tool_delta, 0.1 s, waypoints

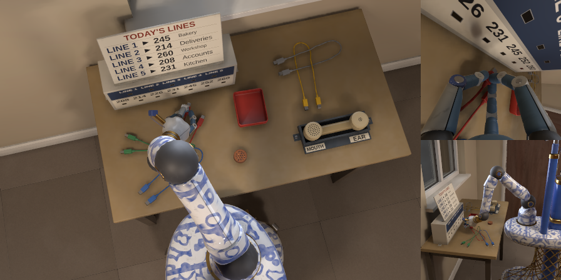R -88 1460 468, 25 59 77, 91 -40 1, 6, tips 0 -13 146, 4 2 142, -12 10 147. Base. Camera 1510, -1 97 25, 100 1 0

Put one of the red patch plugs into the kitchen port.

R504498493508506492494t500508496i499500500m509488494
